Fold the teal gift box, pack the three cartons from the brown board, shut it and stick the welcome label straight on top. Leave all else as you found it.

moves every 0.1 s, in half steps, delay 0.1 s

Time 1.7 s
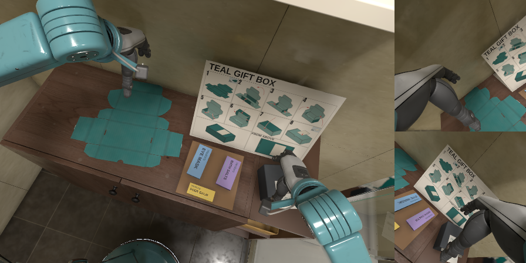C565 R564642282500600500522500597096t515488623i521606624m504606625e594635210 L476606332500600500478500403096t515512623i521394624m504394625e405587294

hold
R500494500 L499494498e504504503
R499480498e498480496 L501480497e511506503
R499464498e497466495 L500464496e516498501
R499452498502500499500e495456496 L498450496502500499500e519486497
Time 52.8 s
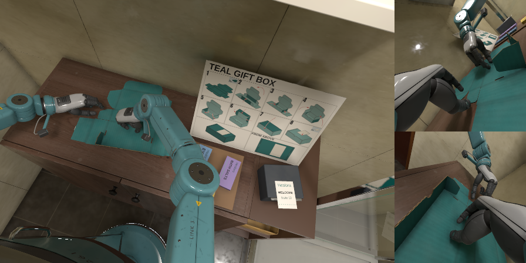C565 R457696340501600500404501529012t515527625i515566625m507543574e511629275 L424694356550584522423554466006t516469623i516438624m506457573e345639286

Lt500505502i499495502m500500501
L498502501498500501500
hold
Lt500502500
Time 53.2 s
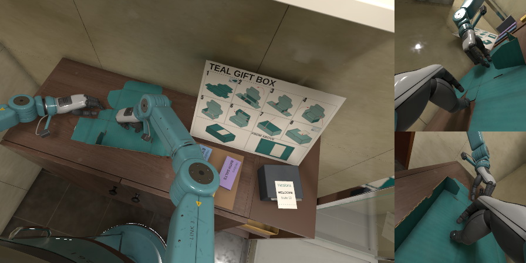C565 R457696340501600500404501529012t515527625i515565626m507543574e511629275 L424695356549584522423554465010t515471624i515435626m506457574e345639286

R505526494496500495500i499506501
hold
Ri500507501 Lt499502500
Lt499503500
L500504503
R505526494t501500500 Lt499503501
hold
Ri499507501
Rt500499500 L507504503
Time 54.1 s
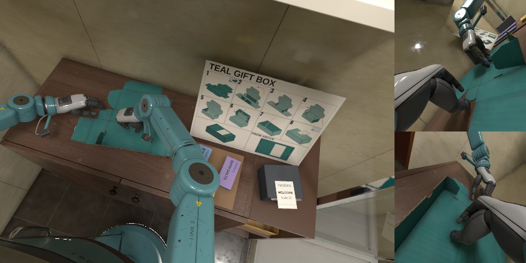C565 R457696340501600500404501529012t515528625i515566625m507543574e511629275 L424695356549584522423554465011t515472624i515434626m506457574e345639286

R504524495 L516504501
L517504500
L510504500t500503501
R504524495i500508502
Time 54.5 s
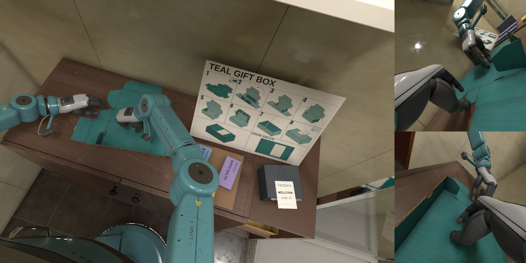C565 R457696340501600500404501529012t515527624i515566625m507543574e510629275 L426694356549584522423554465013t514474625i515434626m506457574e345639287

hold
L504504499t502501500
L504500499
Ri499508502 L506494501
L506486501t503499500
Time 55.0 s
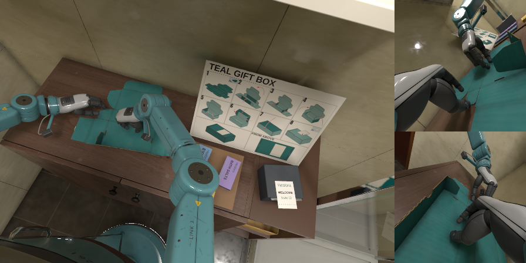C565 R457696340501600500404501529013t515527624i516565625m507543574e510628275 L426694356549584522423554465015t513475625i515434626m506457574e345638287

Ri499509502 L507480500
L512476499t503496499
L517476500
L523478498t504494499
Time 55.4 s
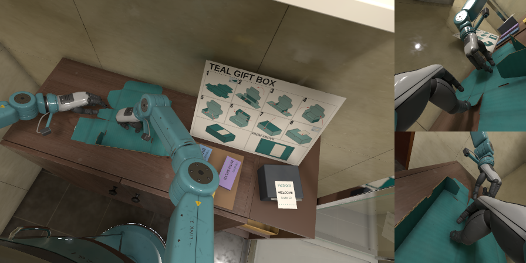C565 R457696340501600500404501529013t515527624i515565625m507543574e510628275 L427690356549584522423554465017t513477625i515434626m506457574e344636288

Ri499510502 L525482497t505493499
L528488497t505492499
L513492501t505492499
Ri499510501 L480490507e487502489
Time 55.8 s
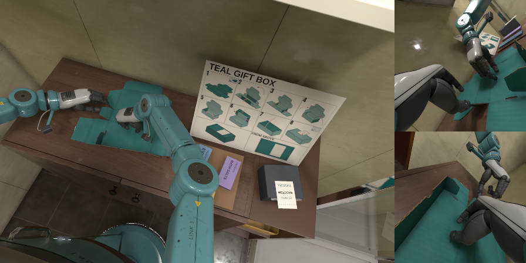C565 R457696340501600500404501529013t515527624i515565625m507543574e510628275 L431685355549585522423553465012t515473624i515434626m506457574e343632291

L461496511e484506482
Ri498510501 L464514509t499501500e491510484
L474530509t498503501
L482542506
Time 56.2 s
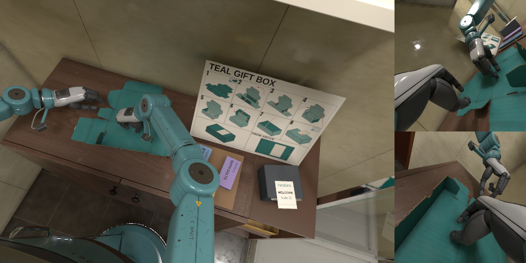C565 R457696340501600500404501529013t515527624i515566625m507543574e511629275 L426685357549584522423554465009t518469624i515434626m506457574e341633288

Rt501500500i499510502 L485536503t498503501
L492520503
Lt499501500
Rt500501500
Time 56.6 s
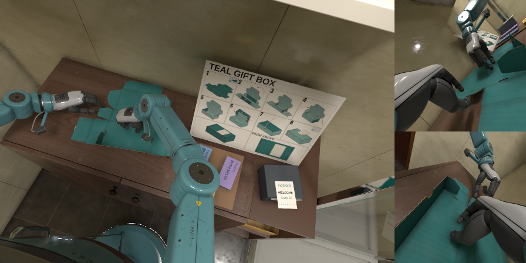C565 R457696340501600500404501529013t515527624i515566625m507543574e511629275 L423691357549584522423554465012t516473625i515434626m506457574e343637287

hold
L500508503
Ri499511502 L501520502
L510522500
Rt499500500 L523512498502500499500
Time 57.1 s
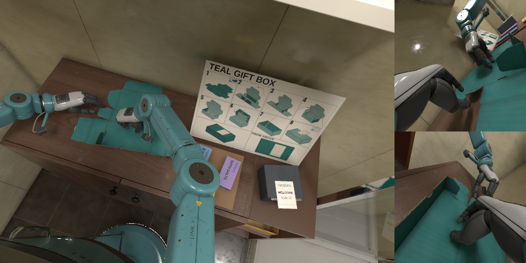C565 R457696340501600500404501529012t515528624i515566625m507543574e511629275 L423693357549584522423554465013t515473625i515434626m506457574e345639286

L530500498
L526490498
Rt500499500 L523480498
L522476499
